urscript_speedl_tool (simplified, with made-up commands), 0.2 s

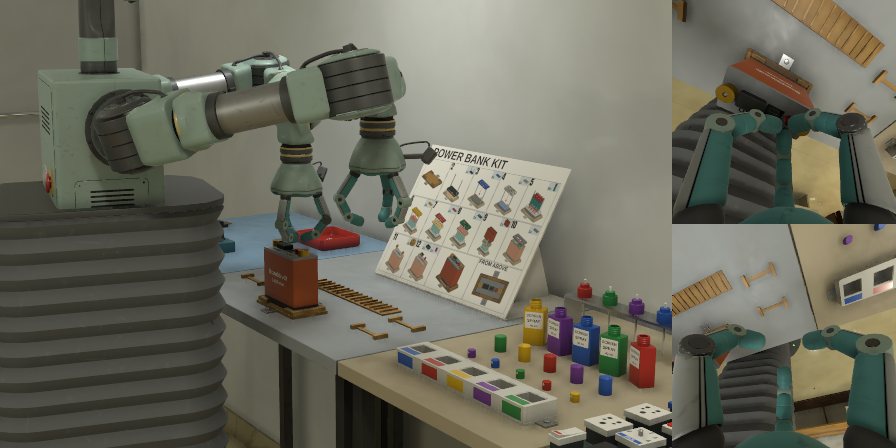R 67 378 1839, 0 100 0, -34 0 -94, 45, tips 0 -31 133, 27 15 132, -26 15 133. L -75 445 2016, 0 100 0, 100 0 0, 8, tips 0 14 132, 10 -6 132, -10 -6 132. Base. Camera 577, 0 20 98, 100 1 0

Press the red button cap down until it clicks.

right: speedl(in_tool([-0.003, 0.004, -0.002, 0.00, 0.00, 0.00]), a=5)
right: rq_move(175)
right: set_thumb([0.000, 0.000, 0.000])
right: set_index([0.000, 0.000, 0.000])
right: set_middle([0.000, 0.000, 0.000])
left: speedl(in_tool([0.211, -0.092, -0.071, 0.00, 0.00, 0.00]), a=5)
left: rq_move(174)
left: set_thumb([0.000, 0.027, 0.000])
left: set_index([0.022, -0.010, 0.000])
left: set_middle([-0.023, -0.016, 0.000])
set_base([0.000, 0.000, 0.00])
